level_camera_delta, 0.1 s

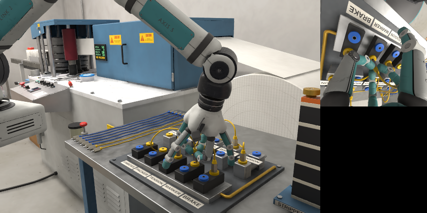R 84 311 656, -19 96 22, -23 -26 94, 11, tips 0 -9 129, 89 -29 145, 12 10 133, -12 10 132, -90 -29 145. Base. Camera 1189, -1 26 97, 100 3 0

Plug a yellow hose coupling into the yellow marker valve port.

R498505500503500502490t500504497i500500501m490493493r509494494l501500501 B500500500
